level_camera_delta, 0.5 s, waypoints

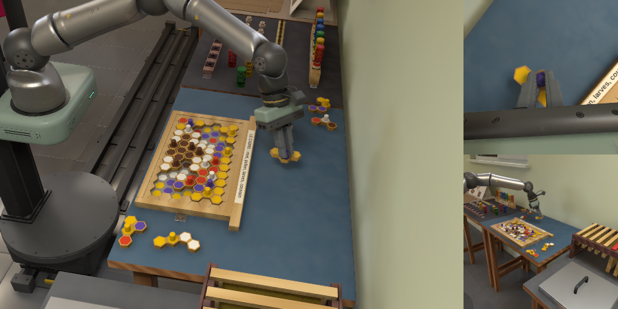R 175 704 809, 26 90 -35, -81 1 -58, 11. Base. Camera 779, 4 67 74, 100 -6 0

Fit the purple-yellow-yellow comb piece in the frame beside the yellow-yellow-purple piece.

R390502564500582500489 B500500500
